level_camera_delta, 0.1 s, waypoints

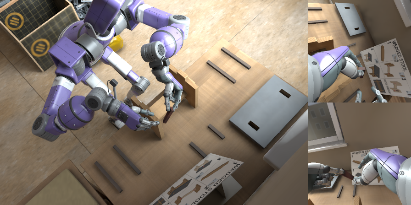R -124 1042 464, 74 65 17, 43 -26 -87, 19, tips 15 23 124, 16 70 126, 7 43 72, -10 41 63. L -59 1047 507, -19 46 -87, -72 -66 -20, 0, tips 14 -37 124, 18 -57 125, 7 -45 63, -10 -43 56. Base. Camera 1332, -10 89 45, 99 12 0

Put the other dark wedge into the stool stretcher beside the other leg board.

R500500499t500501500i500500500m499501502r500500502 L500500500t504477491i502522490m500500500r500501500 B500500500
